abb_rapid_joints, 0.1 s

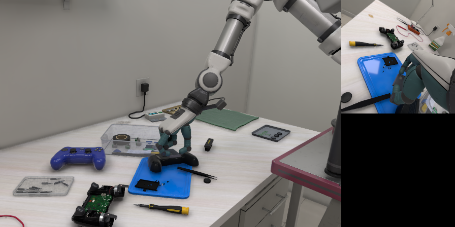R joints -13 46 38 120 -6 -10 -34, 617 349 56, -4 6 -100, 24 97 5, 18, tips 17 23 107, 17 68 107, 6 44 63, -10 42 56. Camera 69 891 427, 69 -66 -30, -68 -73 4
MoveAbsJ [-13.3,46.0,37.6,120.1,-6.5,-9.8,-33.9], vmax, fine, tool0;
g_MoveTo 18.1;
Set_thumb [16.7,22.7,107.2];
Set_index [17.3,67.7,107.5];
Set_middle [6.0,44.0,62.9];
Set_ring [-10.2,42.2,55.9];

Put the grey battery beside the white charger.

MoveAbsJ [-0.9,48.5,46.6,120.1,-8.4,-7.7,-31.6], vmax, fine, tool0;
g_MoveTo 3.1;
Set_thumb [16.7,27.5,105.2];
Set_index [18.0,61.8,105.4];
Set_middle [6.0,44.0,62.8];
Set_ring [-10.2,41.5,56.3];
